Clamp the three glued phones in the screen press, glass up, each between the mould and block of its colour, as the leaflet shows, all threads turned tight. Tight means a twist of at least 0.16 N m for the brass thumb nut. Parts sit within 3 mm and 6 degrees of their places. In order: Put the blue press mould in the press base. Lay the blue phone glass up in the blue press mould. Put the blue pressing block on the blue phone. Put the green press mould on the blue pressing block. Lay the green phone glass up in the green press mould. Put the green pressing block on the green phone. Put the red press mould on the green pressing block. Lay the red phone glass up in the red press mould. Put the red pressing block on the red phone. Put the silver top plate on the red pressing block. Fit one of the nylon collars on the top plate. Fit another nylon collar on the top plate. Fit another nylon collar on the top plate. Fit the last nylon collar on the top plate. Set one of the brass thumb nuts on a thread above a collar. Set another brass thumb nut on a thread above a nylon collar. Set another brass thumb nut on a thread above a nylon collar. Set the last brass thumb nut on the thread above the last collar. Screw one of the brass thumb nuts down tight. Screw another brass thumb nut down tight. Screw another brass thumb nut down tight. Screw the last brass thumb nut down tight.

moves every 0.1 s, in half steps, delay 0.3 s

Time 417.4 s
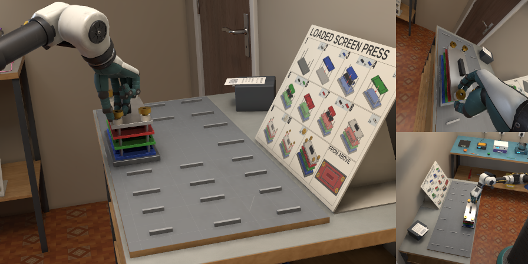C518 R449583541500600499525501597031t515524624i524570625m507570625r490541566l479539560e380545472

R497496503500462500500
hold
R495496496
Ri500499500m500499500
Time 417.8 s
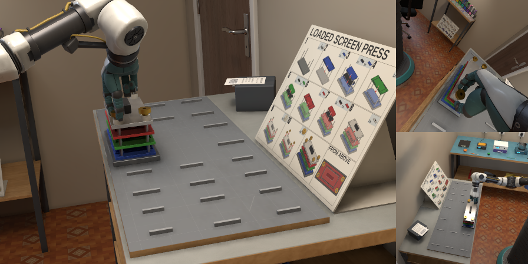C518 R450583541500600500464500593031t515524624i524570625m507570625r490541566l479539560e388545491

Rt500504500i500495500m500495500
hold
Ri500496500m500496500
Rt500499500i500499500m500499500
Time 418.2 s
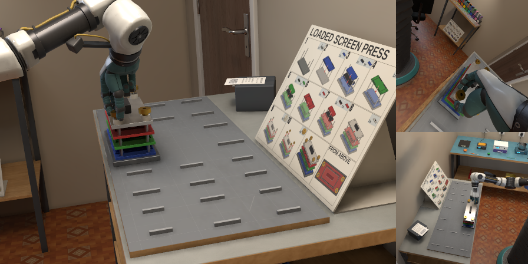C518 R449583541500600500459500591031t515524624i524570625m507570625r490541566l479539560e389545492

Rt500503499i500498499m500498499l500500499
Rt500506499i499497499m499497499r500500497l500500497
Rt500504499
Rt501504499i499496499m500496499r500500497l501500497
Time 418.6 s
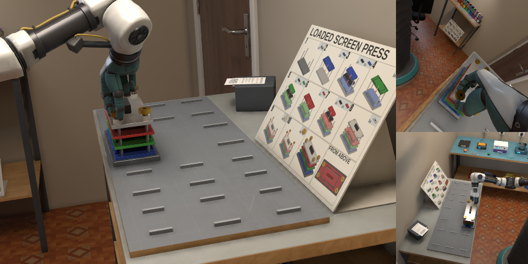C518 R449583541500600500459500591024t515527624i524566626m507566625r490541566l479539560e389545493

R498496499500526500500t501505499i500495499r500500497l501501497
R498496499500564500500t501507499m500496499
R496496499500588500500r500500497l500500498
R494496498500592500500t500508498i499494498m500495498l500500498
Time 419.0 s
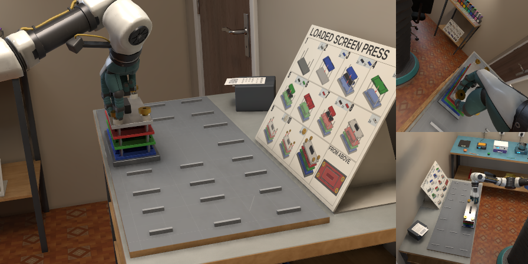C518 R449583541500600500461500592022t515529624i523565625m506565625r490540562l479539556e389545493

R494496500501592498500t501510497i498492498m500494497r500501497l500500498
R495496502501588498500m500493497l500501498
R495496502500588500500
R497496503500590500500r499501499l500501499
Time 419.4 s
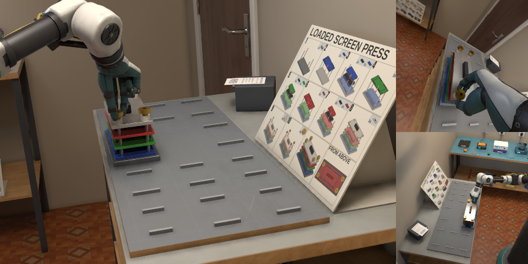C518 R449583541499600499521501598021t514530624i524566625m506566625r490540559l479540553e382545475

R497496501501594498500l500501499
R497496501501598498500r500501499
R497496501498598499500
R497496501498600499500
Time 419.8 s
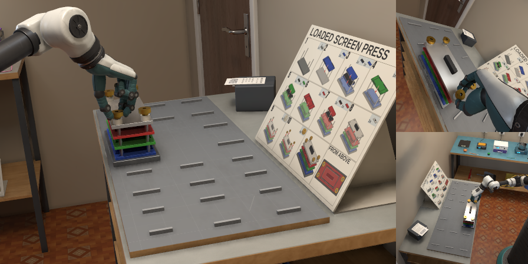C518 R449583541499600500576501565020t514530623i524565625m507565625r490542557l478541551e374550470

R497496501498600499500
R497496501498598499500
R497496501497592501500
R498494499498558499500
